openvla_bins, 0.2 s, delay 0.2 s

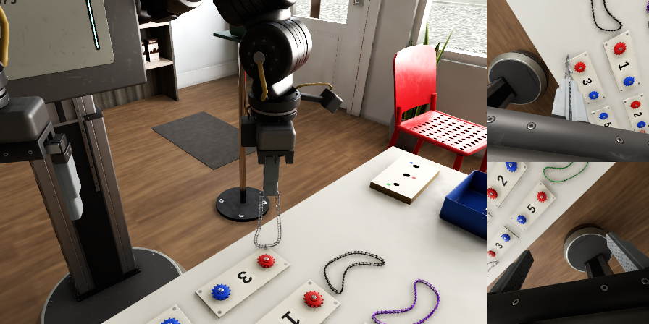R -245 55 381, 1 86 51, -98 11 -16, 110. L 42 37 552, 0 86 51, 2 51 -86, 1. Camera 452, 0 -86 -51

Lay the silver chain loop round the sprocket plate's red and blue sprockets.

128 128 128 128 128 128 255 128 145 123 128 128 128 0
